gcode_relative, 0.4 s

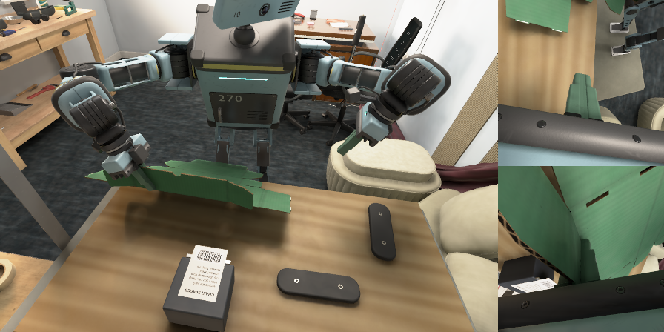R 587 -222 139, 7 40 -91, -99 17 0, 3. L 523 269 228, -12 -39 -91, -95 31 0, 0. Base. Camera 1054 25 627, -75 1 -66, -2 100 3

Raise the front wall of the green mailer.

T1 G91 G1 X18.9 Y-2.8 Z-57.5 A0.0 B0.0 C0.0 S0.0
